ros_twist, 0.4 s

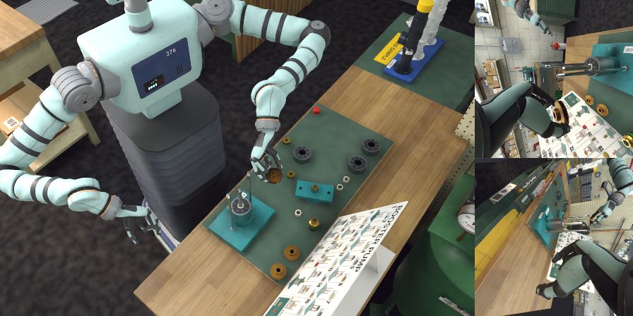R 397 -307 163, 55 -15 -82, 26 97 0, 32, tips 12 8 104, 12 70 106, 5 37 62. L 514 39 246, 67 5 -74, -7 100 0, 25, tips 13 -13 105, 13 -65 106, 5 -38 53. Base. Camera 949 -385 1144, -48 35 -80, 64 76 -5

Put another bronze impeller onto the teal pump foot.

right_twist: {linear: {x: 0.000, y: -0.001, z: 0.000}, angular: {x: 0.00, y: 0.00, z: 0.00}}
right_gripper: {position: 0.032}
right_thumb: {thumb_x: 0.000, thumb_y: 0.000, thumb_z: 0.000}
right_index: {index_x: 0.000, index_y: 0.000, index_z: 0.000}
right_middle: {middle_x: 0.000, middle_y: 0.000, middle_z: 0.000}
left_twist: {linear: {x: -0.130, y: -0.171, z: 0.041}, angular: {x: 0.00, y: 0.00, z: 0.10}}
left_gripper: {position: 0.010}
left_thumb: {thumb_x: 0.000, thumb_y: 0.000, thumb_z: 0.000}
left_index: {index_x: 0.000, index_y: 0.000, index_z: 0.000}
left_middle: {middle_x: 0.000, middle_y: 0.000, middle_z: 0.000}
cmd_vel: {linear: {x: 0.000, y: 0.000}, angular: {z: 0.000}}
